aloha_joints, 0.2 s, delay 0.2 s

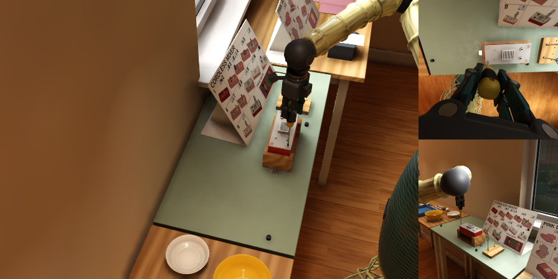R joints 123 59 72 128 -70 -89 77, 552 -226 279, 1 0 -100, -18 -98 0, 31. Torso joints 626. Base. Camera 286 888 1393, 31 -60 -74, -91 -42 -4
[2.153, 1.030, 1.258, 2.233, -1.228, -1.549, 1.336, 0.28, 0.626, 0.000, 0.000, 0.000]

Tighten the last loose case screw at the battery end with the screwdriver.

[2.217, 1.016, 1.176, 2.236, -1.213, -1.512, 2.182, 0.19, 0.626, 0.000, 0.000, 0.000]
